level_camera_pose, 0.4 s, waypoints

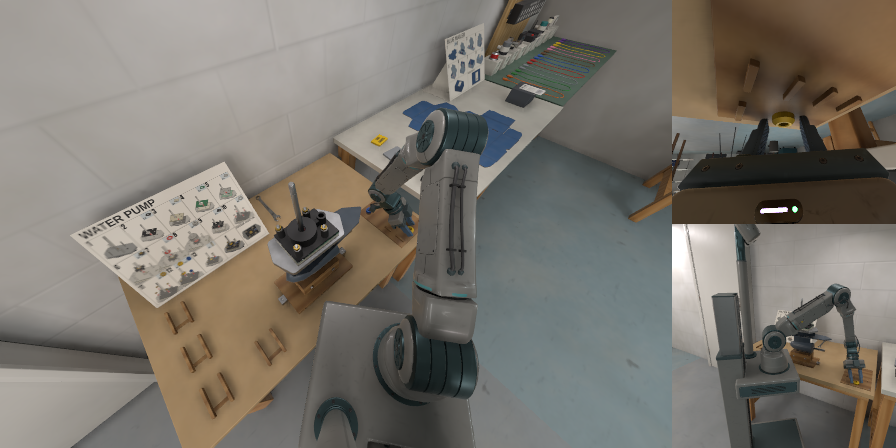R 289 723 489, 61 77 -19, 30 0 95, 44. Base. Head 9 55. Camera 740, 0 82 58, 100 0 0
R572681372561577481530500595044 B500500500 E500500

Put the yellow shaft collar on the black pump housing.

R572681372561577481530499595029
